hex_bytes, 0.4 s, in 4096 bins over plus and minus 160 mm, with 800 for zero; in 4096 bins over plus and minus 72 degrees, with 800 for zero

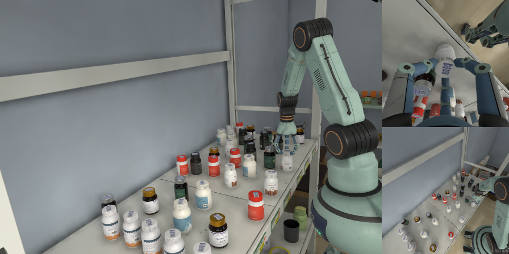R 415 504 1230, 0 100 -1, -36 0 -93, 37, tips 0 -26 146, 23 14 146, -23 14 145. Base. Camera 601, -2 27 96, 100 8 0

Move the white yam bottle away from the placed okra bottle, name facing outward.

7FE80D65B800800800D7D8007F780C8108098017F37FD80B800800800
